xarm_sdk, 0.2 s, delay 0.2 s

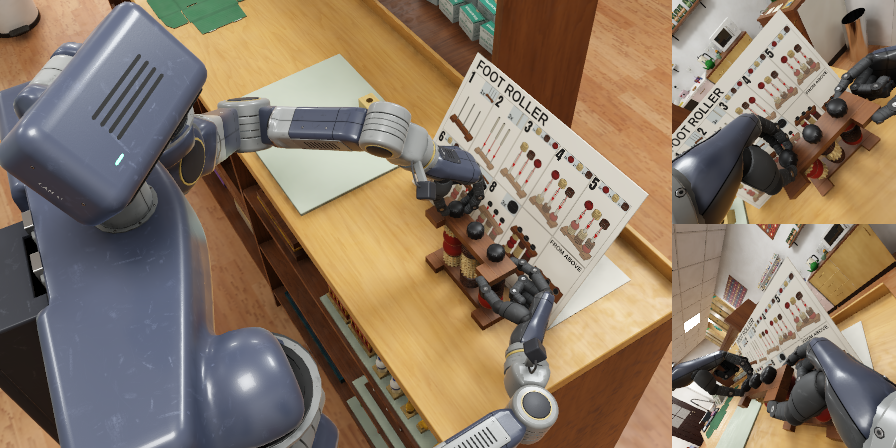R 512 1 996, -12 99 0, 99 12 -1, 33, tips 15 13 124, 15 78 125, 6 45 63, -10 43 56, -22 42 51. L 508 138 1021, 0 1 -100, -99 15 1, 22, tips 16 -29 124, 24 -65 125, 6 -66 124, -10 -40 59, -21 -40 53. Base. Camera 90 -535 1972, 18 60 -78, 91 -40 -10
right.set_servo_cartesian([511.8, 1.0, 996.3, -94.5, -89.7, 11.5])
right.set_gripper_position(293)
right.move_thumb(14.7, 13.0, 124.3)
right.move_index(14.8, 77.5, 125.1)
right.move_middle(6.2, 44.7, 62.6)
right.move_ring(-9.9, 42.9, 55.9)
right.move_little(-21.8, 41.7, 50.8)
left.set_servo_cartesian([508.0, 138.0, 1021.1, 179.7, 0.6, -98.6])
left.set_gripper_position(191)
left.move_thumb(15.8, -28.5, 123.6)
left.move_index(24.3, -64.8, 124.7)
left.move_middle(6.0, -65.5, 124.5)
left.move_ring(-9.7, -40.0, 59.1)
left.move_little(-21.0, -40.2, 53.5)
base.move(0.0, 0.0, 0.0)

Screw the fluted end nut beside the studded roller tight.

right.set_servo_cartesian([511.6, 1.2, 996.3, -88.1, -89.7, 5.4])
right.set_gripper_position(158)
right.move_thumb(16.5, 44.0, 117.3)
right.move_index(18.5, 48.0, 117.3)
right.move_middle(6.2, 44.8, 62.6)
right.move_ring(-10.1, 43.1, 55.8)
right.move_little(-21.4, 41.5, 51.3)
left.set_servo_cartesian([508.4, 137.8, 1020.6, 179.8, 0.0, -146.1])
left.set_gripper_position(67)
left.move_thumb(15.6, -42.7, 119.8)
left.move_index(22.5, -57.4, 122.8)
left.move_middle(6.1, -59.2, 122.7)
left.move_ring(-9.7, -41.0, 57.2)
left.move_little(-21.0, -40.7, 51.5)
